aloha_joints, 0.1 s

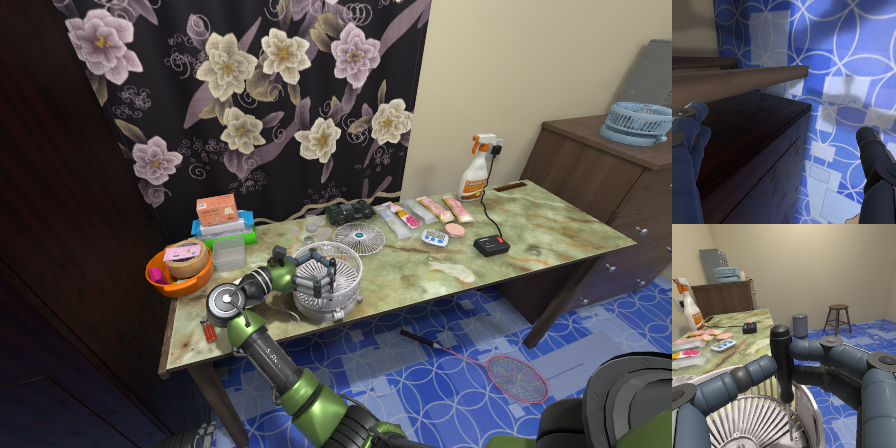R joints -35 27 90 -92 -94 152, 547 -152 885, -17 -99 0, -99 17 0, 10, tips 0 -14 128, 12 13 130, -12 13 130. L joints -1 -15 105 0 -100 -1, 413 217 439, 50 -1 -87, -86 2 -50, 126, tips 0 75 145, 12 -74 147, -12 -74 147. Torso joints 335. Camera 116 -24 1354, 76 -23 -61, -29 -96 0
[-0.015, -0.265, 1.839, -0.006, -1.745, -0.010, 1.00, 0.000, 0.075, 0.145, 0.012, -0.074, 0.147, -0.012, -0.074, 0.147, -0.606, 0.475, 1.577, -1.609, -1.635, 2.660, 0.08, 0.000, -0.014, 0.128, 0.012, 0.013, 0.130, -0.012, 0.013, 0.130, 0.335]

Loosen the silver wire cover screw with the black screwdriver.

[-0.014, -0.266, 1.840, -0.005, -1.745, -0.010, 1.00, 0.000, 0.075, 0.145, 0.012, -0.074, 0.147, -0.012, -0.074, 0.147, -0.529, 0.657, 1.274, -1.697, -1.892, 2.765, 0.00, 0.000, -0.012, 0.127, 0.012, 0.010, 0.129, -0.012, 0.011, 0.130, 0.334]
